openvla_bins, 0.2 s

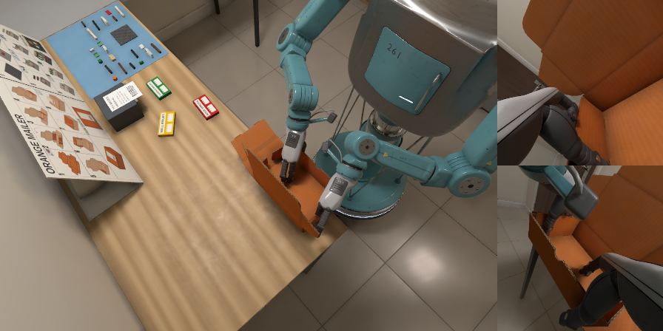R 147 -2 970, 19 46 87, -48 82 -33, 84, tips 15 4 124, 21 101 126, 8 104 122. L 203 140 861, -7 70 72, 51 -59 62, 73, tips 18 14 122, 20 -42 63, 4 -106 125. Base. Camera 892, -6 -44 -89

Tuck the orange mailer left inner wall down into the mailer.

128 128 128 128 128 128 220 128 128 128 128 128 128 128 128 128 128 128 128 128 128 128 191 128 128 128 128 128 128 128 128 128 128 128 128
